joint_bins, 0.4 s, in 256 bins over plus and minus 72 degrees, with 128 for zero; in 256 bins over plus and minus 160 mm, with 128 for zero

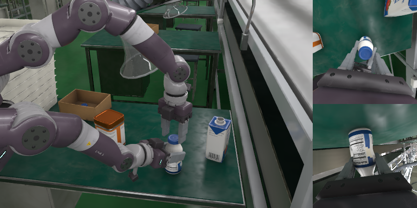R joints -49 81 18 41 0 -27 0, 535 352 76, 61 70 -38, -75 66 0, 57. L joints 19 61 -12 85 0 46 -139, 533 351 142, -1 0 -100, 86 -51 -1, 53. Torso joints 800. Camera 591 -374 653, -14 87 -48, 99 15 0

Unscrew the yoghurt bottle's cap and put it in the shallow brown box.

128 128 128 128 128 128 128 143 128 129 128 128 128 128 128 145 128
